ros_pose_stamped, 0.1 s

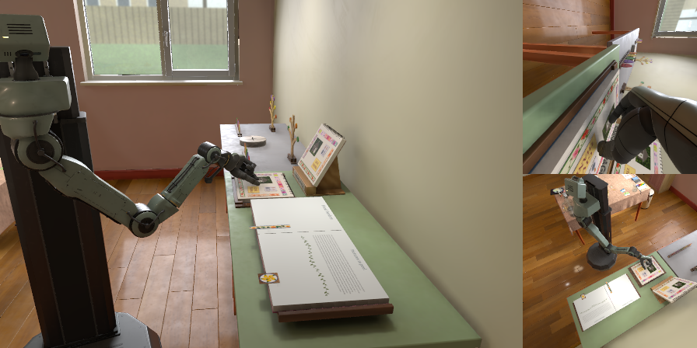R -90 738 -3, 32 75 -57, -93 36 -6, 24, tips 20 27 148, 20 88 147, 8 53 88, -13 49 80. Base. Camera 1276 165 559, -86 38 -34, 40 92 1
pose: {position: {x: -0.0900, y: 0.7385, z: -0.0033}, orientation: {x: -0.514, y: 0.722, z: 0.241, w: 0.396}}
gripper: {position: 0.0240}
thumb: {thumb_x: 0.0196, thumb_y: 0.0272, thumb_z: 0.1484}
index: {index_x: 0.0195, index_y: 0.0882, index_z: 0.1472}
middle: {middle_x: 0.0083, middle_y: 0.0525, middle_z: 0.0884}
ring: {ring_x: -0.0134, ring_y: 0.0485, ring_z: 0.0796}
base: {forward: 0.0000, left: 0.0000, turn_left: 0.000}

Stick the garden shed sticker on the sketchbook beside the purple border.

pose: {position: {x: -0.0896, y: 0.7379, z: -0.0109}, orientation: {x: -0.519, y: 0.722, z: 0.234, w: 0.394}}
gripper: {position: 0.0189}
thumb: {thumb_x: 0.0192, thumb_y: 0.0307, thumb_z: 0.1490}
index: {index_x: 0.0195, index_y: 0.0847, index_z: 0.1497}
middle: {middle_x: 0.0083, middle_y: 0.0527, middle_z: 0.0886}
ring: {ring_x: -0.0133, ring_y: 0.0486, ring_z: 0.0798}
